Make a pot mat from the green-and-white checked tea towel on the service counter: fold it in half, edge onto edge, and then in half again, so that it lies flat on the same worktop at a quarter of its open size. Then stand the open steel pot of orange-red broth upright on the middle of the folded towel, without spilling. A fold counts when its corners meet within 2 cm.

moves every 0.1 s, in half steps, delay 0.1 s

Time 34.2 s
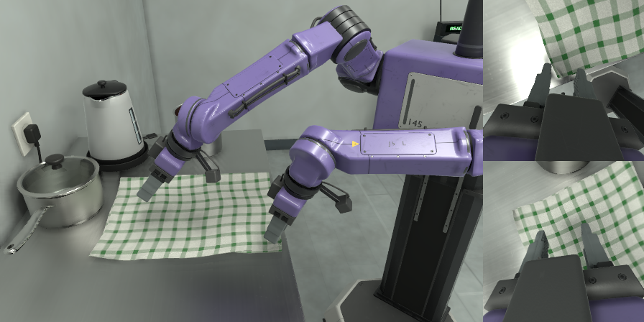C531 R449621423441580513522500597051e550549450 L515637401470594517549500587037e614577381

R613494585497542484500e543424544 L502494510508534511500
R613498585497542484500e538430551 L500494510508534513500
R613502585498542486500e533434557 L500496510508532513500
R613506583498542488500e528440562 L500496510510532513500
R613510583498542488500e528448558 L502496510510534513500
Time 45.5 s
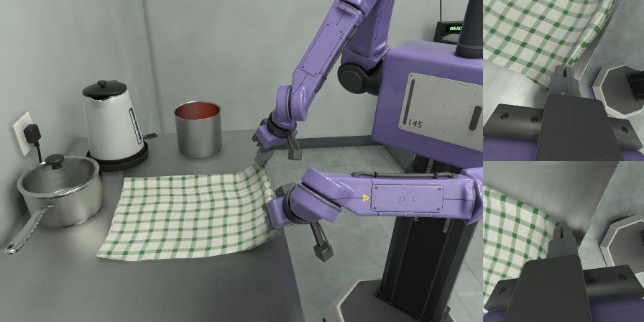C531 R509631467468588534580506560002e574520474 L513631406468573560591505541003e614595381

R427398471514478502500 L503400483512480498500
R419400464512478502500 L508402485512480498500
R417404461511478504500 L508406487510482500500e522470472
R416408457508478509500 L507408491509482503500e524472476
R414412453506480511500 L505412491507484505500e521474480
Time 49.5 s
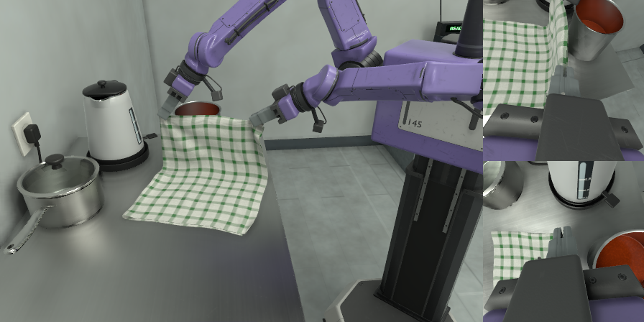C531 R444607486439579501504502600002e547520506 L505607475421552532536498593003e608559400

hold
hold
hold
hold
hold
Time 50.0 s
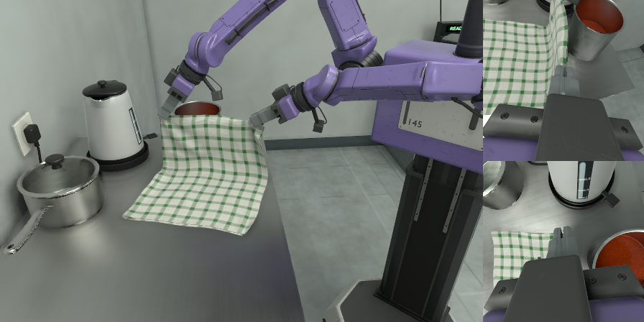C531 R444607486439579501504502600002e547520506 L505607474421552532536498593003e608559400

hold
hold
hold
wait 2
R496498476508498497500 L494502475505496493500
R488498449515494495500 L488502447510494486500
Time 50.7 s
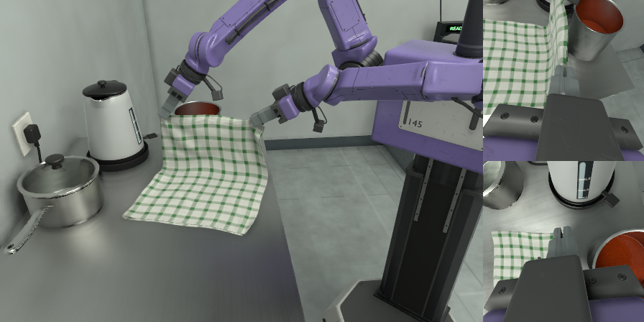C531 R444607486440580501504501600002e546520505 L505607474421553532536497593003e608559400

R479502418525492492500 L479506418517490481500
R476508401531492491500 L476510403523490476500e510534450
R475518393533492491500 L473518393526488476500e509556442
R475528393533490493500 L474526391526490476500e509570442
R475540395534490495500 L475536393529488479500e506574450
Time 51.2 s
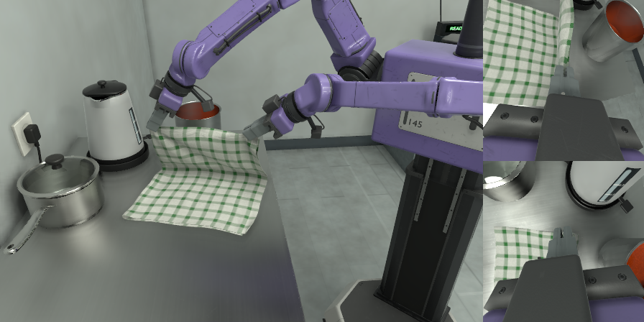C531 R440609468444582514498481598002e541525491 L500609456427559535527479594003e610564392

R476548399534490497500 L475544395529488481500e508578458
R478556400536490498500 L476554399530488483500e505580469
R479562404535490501500 L476560403530490485500e508586476
R479570408535488501500 L479568408530490487500
R480576416533488503500 L480576414531488489500
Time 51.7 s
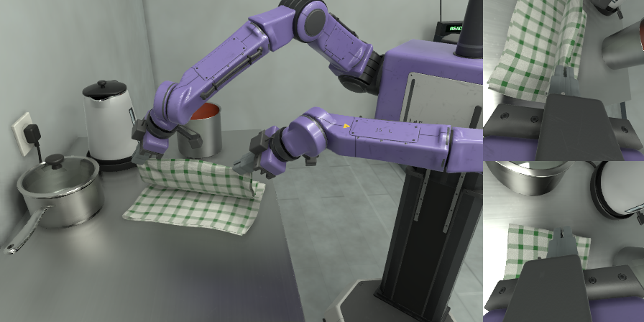C531 R434621446445577532490456589002e532543469 L495620433433560543515455588003e611581383

R484580424531488503500 L481578422531488491500
R485578432527490506500 L485578432529488493500
R488568447523492504500 L489568447524490496500
R492556461517492505500 L492556461518492497500
R495534479 L497534478510494498500
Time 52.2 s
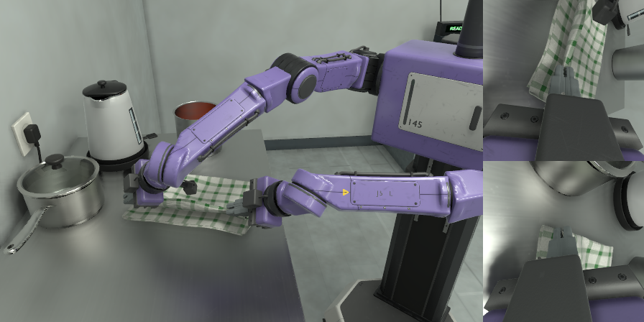C531 R431637430441568544485437576002e527573456 L491636417432554550505436577003e612598384

L499516492
hold
hold
hold
hold
R500500498 L499500496
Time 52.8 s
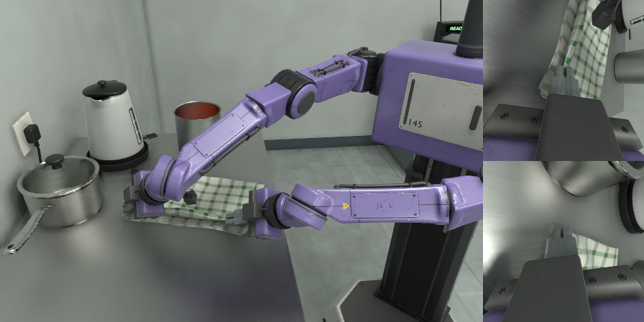C531 R430640428439566544484435574002e527582456 L491640415432553550503434575003e612601386

L498498490
hold
R500500498
hold
hold
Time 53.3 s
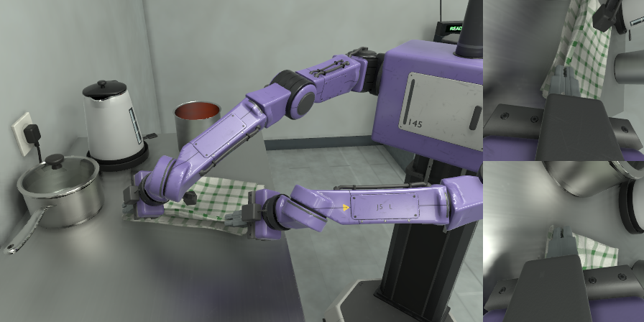C531 R430640428439566544484435574002e527583456 L490639414432553550503434575003e612601386

L502500500
R500500500502500500500
hold
hold
hold
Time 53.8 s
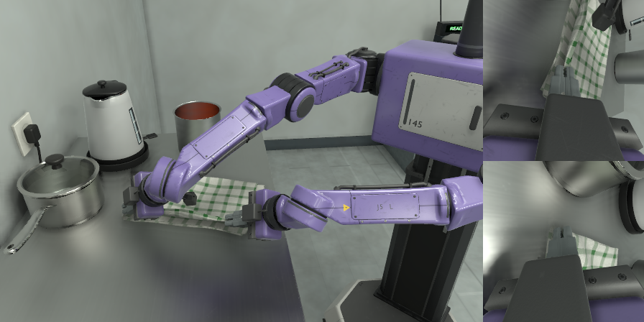C531 R430640428439565545484435574002e526584456 L491639414432553550504434575003e612601386

hold
R500498500500500500518 L500500500500500500517
hold
R500500500
hold
R500496498498500500500 L500496498
R499488492494500499500 L499488492494500501500
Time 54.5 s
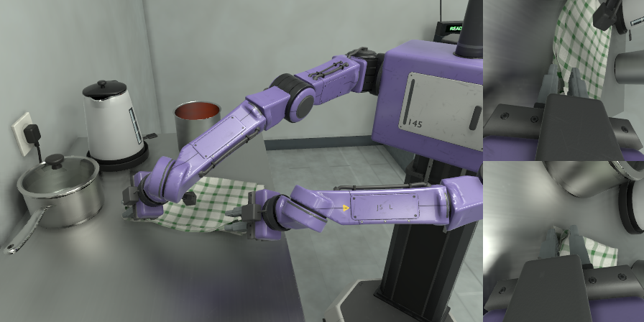C531 R430640428439565545484435574020e526585456 L490640414432553550503434575020e612601386

R497478484488500498500 L497478484488500502500
R497468478483500497500 L497468478482500501500
R494460477479500495500 L496462476478500501500e497468492
R495454479473500494500 L496456476472500500500e495462495
R497448484468502491500 L495458481474500500500e498464498
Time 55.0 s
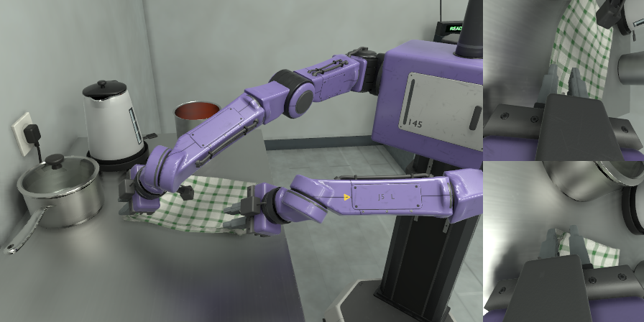C531 R430636425440570539483442580020e526582457 L490635411431557545504441581020e611597385

R501440494466504487500 L496470488482500501500e498470498
R505434507463506482500
R509432521462508480500 L500498500
R518430534462508478500
R526430550466508475500
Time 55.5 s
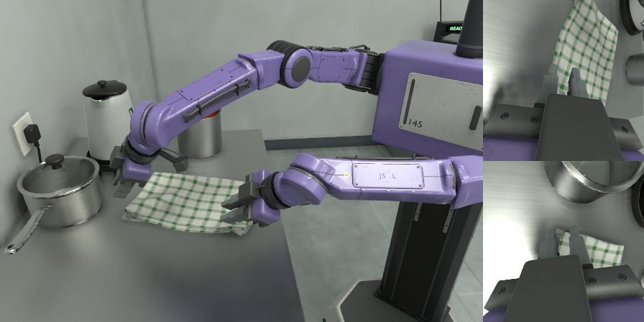C531 R430623424449584520481467592020e524565463 L489629408431562538504452587020e611592384

R537432569468508475500
R546438588474510474500
R553448601477510473500e511414618
R556458609486508474500
R559468614490506475500
